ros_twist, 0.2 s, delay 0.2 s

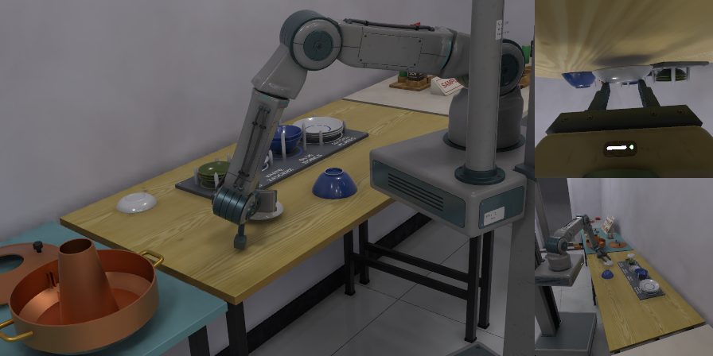R 363 383 45, 69 -62 -37, 67 74 0, 51. Base. Camera -896 1017 679, 82 -43 -38, -49 -87 -8

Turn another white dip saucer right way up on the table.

twist: {linear: {x: 0.001, y: 0.000, z: 0.017}, angular: {x: 0.00, y: 0.00, z: 0.00}}
gripper: {position: 0.041}
cmd_vel: {linear: {x: 0.000, y: 0.000}, angular: {z: 0.00}}
